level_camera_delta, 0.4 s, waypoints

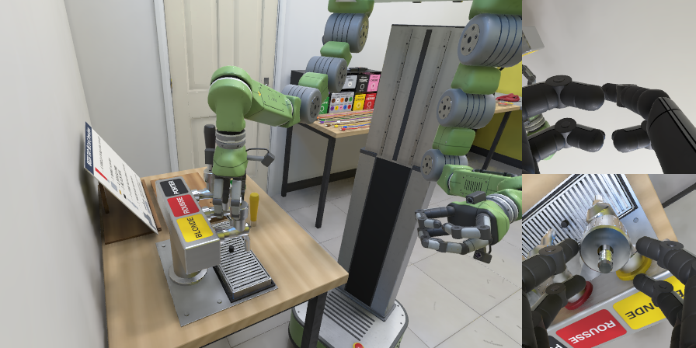R -52 364 561, 0 100 0, -7 0 -100, 47, tips 18 -33 147, 18 31 147, -18 30 146, -18 -30 146. L 298 312 393, -91 16 -39, 32 -35 -88, 0, tips 0 0 147, 18 -11 108, -18 -11 108, -18 11 108. Base. Camera 605, 2 45 89, 100 -4 0

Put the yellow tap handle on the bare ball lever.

R500480500500500500499t500502499i500500500m500501501r500499500 L500500500500500500500t500500500i500499501m500499500r500500501 B500500500
